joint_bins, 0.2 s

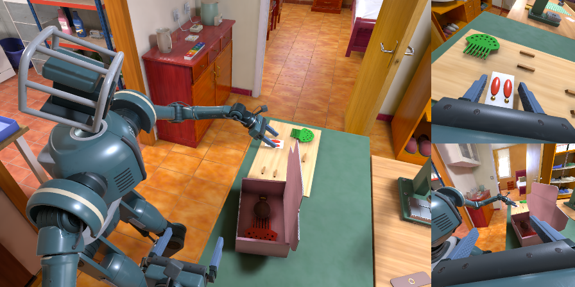R joints 24 59 10 109 -44 81 -49, 381 -251 1145, 11 98 -18, 99 -10 8, 110. L joints 18 53 -9 97 -131 51 7, 586 415 892, 81 -8 -58, -10 -99 0, 67. Torso joints 348. Base. Camera 491 -570 1720, -13 74 -66, 99 15 -2

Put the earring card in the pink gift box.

128 128 128 128 128 128 128 255 126 126 127 126 126 125 127 155 128 128 128 128
